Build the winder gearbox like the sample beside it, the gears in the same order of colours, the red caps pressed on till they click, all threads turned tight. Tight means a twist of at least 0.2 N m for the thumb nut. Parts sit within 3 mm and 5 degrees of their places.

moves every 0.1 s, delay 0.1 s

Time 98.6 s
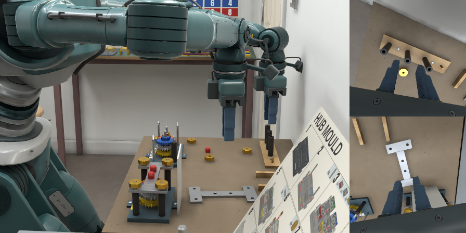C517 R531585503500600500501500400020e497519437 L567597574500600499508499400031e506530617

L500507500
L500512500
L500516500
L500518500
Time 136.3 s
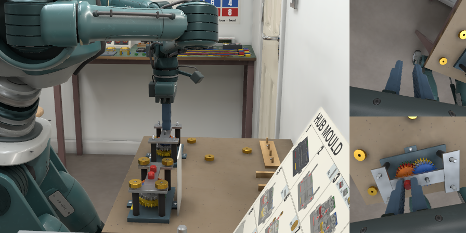C517 R498601571500600500491500400013e514525501 L493584630500600499508499400020e435522679

R501508500
R501508500
R500500500
hold
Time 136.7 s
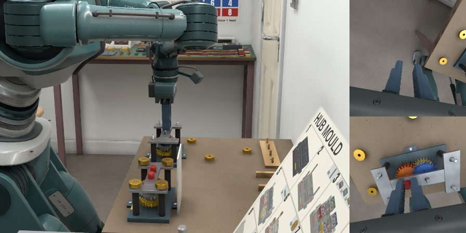C517 R498601571500600500491500400013e514526501 L493585630500600499508499400020e435522679

hold
hold
hold
hold
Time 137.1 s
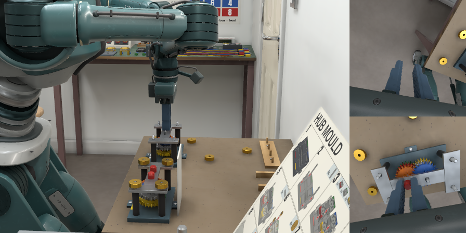C517 R498601571500600500491500400013e514526501 L493584630500600499508499400020e435522679

hold
R501499500
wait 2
R500498500500500500510
R500498500500500499508
hold
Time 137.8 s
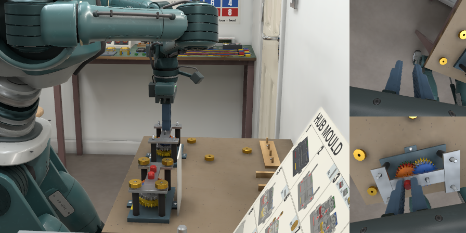C517 R498601571500600500491500400013e514526501 L493585630500600499508499400020e435522679

R501498500500500500500
hold
R500500500
R499497500
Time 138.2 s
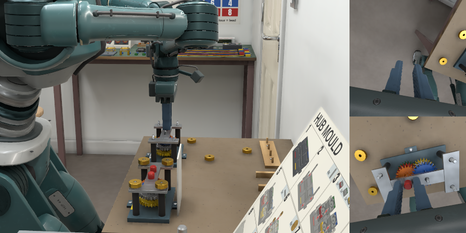C517 R499601571500600500491500400021e514525501 L493584630500600499508499400020e435522679

R500490500
R507482494
R518477485499500499500
R529483476499500498507
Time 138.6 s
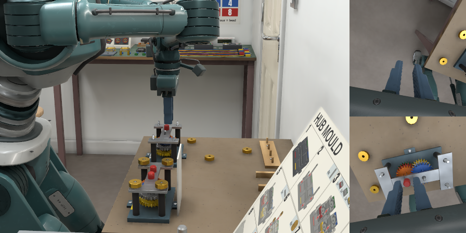C517 R502593568501600500491500400021e515521497 L493585630500600499508499400020e435522679

R537497470500500498500
R541507466500500497500
R542510465499500497500
R542510466499500497500
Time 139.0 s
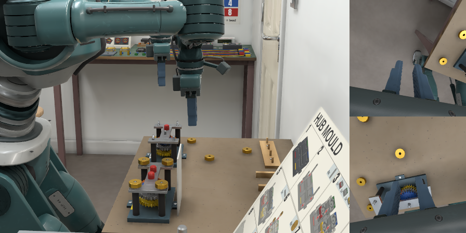C517 R520594554505600499491500400028e515520482 L493585630500600499508499400020e435522679

R542511466
R541510466500500498500
R542510465500500497500
R542510465499500496500
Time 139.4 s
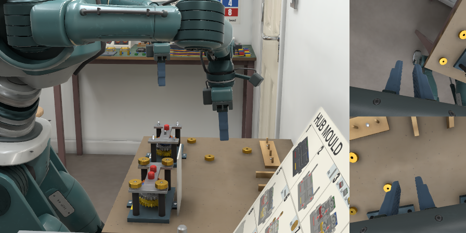C517 R538599539508600499491500400028e514522470 L493584630500600499508499400020e435522679

R542510466
R541510466500501497500
R542510466500501497500
R540509467499500497500
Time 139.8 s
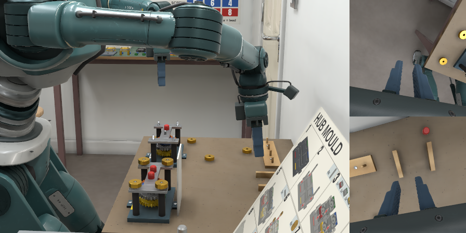C517 R554603525512599499491500400028e512524465 L493585630500600499508499400020e435522679

R539509468499500497500
R532507474500500497500
R521504483
R511502491
